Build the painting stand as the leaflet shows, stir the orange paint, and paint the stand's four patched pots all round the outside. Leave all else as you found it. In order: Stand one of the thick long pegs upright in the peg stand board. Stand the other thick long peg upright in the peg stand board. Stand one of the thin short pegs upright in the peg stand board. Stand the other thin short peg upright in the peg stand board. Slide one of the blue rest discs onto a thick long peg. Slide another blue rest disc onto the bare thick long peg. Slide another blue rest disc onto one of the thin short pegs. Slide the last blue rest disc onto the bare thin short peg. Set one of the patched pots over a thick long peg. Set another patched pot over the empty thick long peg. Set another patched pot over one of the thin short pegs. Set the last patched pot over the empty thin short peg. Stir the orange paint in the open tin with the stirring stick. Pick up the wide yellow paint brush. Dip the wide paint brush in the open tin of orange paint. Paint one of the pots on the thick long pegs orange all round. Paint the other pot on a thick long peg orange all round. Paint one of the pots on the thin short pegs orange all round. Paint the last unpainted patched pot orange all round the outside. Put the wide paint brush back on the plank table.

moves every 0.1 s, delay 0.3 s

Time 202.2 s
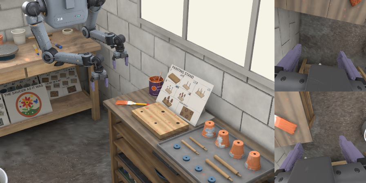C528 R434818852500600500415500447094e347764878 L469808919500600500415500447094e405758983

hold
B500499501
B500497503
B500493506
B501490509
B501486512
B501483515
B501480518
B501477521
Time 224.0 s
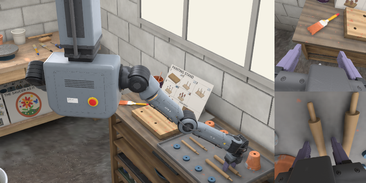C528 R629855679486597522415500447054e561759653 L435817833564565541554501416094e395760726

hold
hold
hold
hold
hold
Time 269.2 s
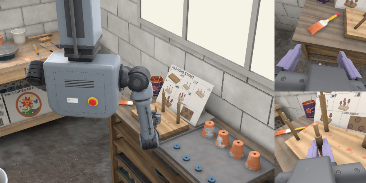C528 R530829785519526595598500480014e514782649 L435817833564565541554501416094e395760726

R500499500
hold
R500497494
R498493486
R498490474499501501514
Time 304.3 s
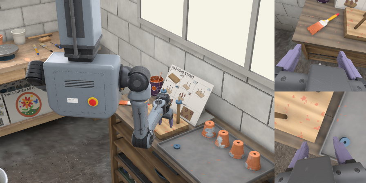C528 R545829748513597523589499454063e506783652 L435817833564565541553501415094e395760726

R520519473500506500500
R514513482500505500500
R508507491
hold
hold
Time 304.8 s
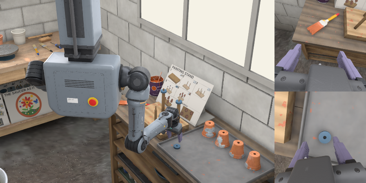C528 R558842730515597521581500441063e498783644 L435817833564565541554501416094e395760726

hold
R502507502e506500500
R504514504
R505518504
R503519504
R501518503
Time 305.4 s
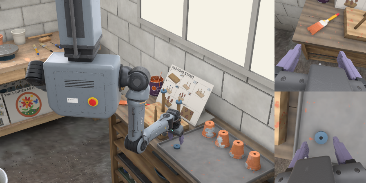C528 R559844729515597521580500440063e499783644 L435817833564565541554501416094e395760726

R501515501
R500509500
hold
hold
R500500500500500500460
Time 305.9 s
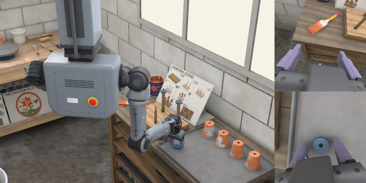C528 R561854731515597521580500440063e502783646 L435817833564565541554501416094e395760726

R500500500500500500460
R500500500500500500460
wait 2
R500500500500500500460
R500500500500500500460
hold
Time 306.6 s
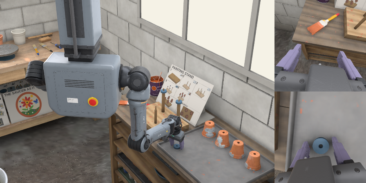C528 R561855730515597521580500440051e502783646 L435817833564565541554501416094e395760726

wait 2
R500488500
R499477502
R492472513500497500500
R484470527500494500500
R480469536500493500500
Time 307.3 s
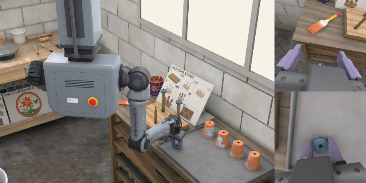C528 R561852731515597521580500440040e502783646 L435817833564565541554501416094e395760726

R478471538500492500500
R477471539500491500500
R477471540500491501500
R477471540500491501500
R477471539500491500500
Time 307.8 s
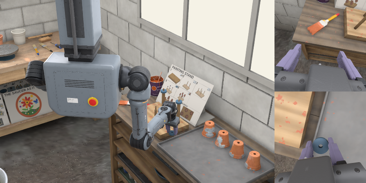C528 R553836745514597522586500449040e505783651 L435817833564565541554501416094e395760726

R477471539500491500500
R477471539500491500500
R477471538500491500500
R479472535500491500500
R483478528500492501500
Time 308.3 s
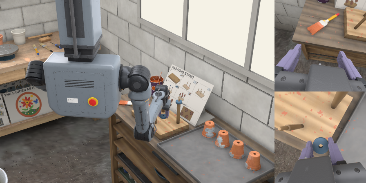C528 R540820767509597524593500464040e509781668 L435817833564565541554501416094e395760726

R488484519500494500500
R495492509
R499498503
hold
hold
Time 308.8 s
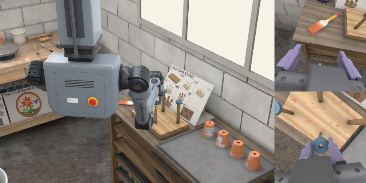C528 R530807784505597525598500479040e509777685 L435817833564565541554501416094e395760726

R500506500
R500513500501500501500
R500514500
R500511500500500500500
R500508500
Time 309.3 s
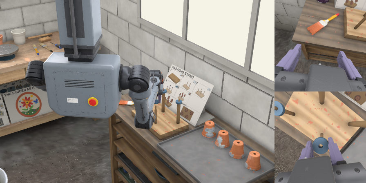C528 R530807785505597525598500480040e509776685 L435817833564565541554501416094e395760726

R500508500
R500511500
R500512500
R500513500
R500513500
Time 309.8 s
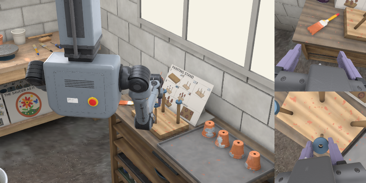C528 R530813785505597525598500480040e509777684 L435817833564565541554501416094e395760726

R500508500
hold
hold
R500501499500500500520
hold
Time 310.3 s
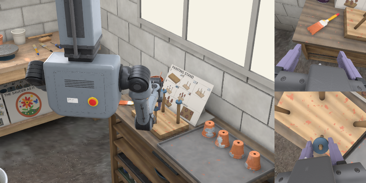C528 R530819785505597526598500480040e509777683 L435817833564565541554501416094e395760726

hold
hold
hold
hold
R500498500
R500489500
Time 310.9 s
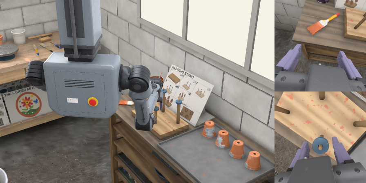C528 R530820785505597526598500480060e509777683 L435817833564565541554501416094e395760726

R501479499500500500534
R509474493500503500500
R519477485501506499500
R530489476501509499500
R538501470501511499500
R542507468501511499500
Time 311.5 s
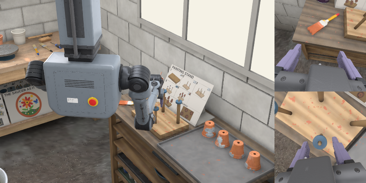C528 R531812784505596526598500478060e509777683 L435817833564565541554501416094e395760726

R543507468501511499500
R543507468501510499500
R543508468501510498500
R542508469501511498500
R542508469501511499500
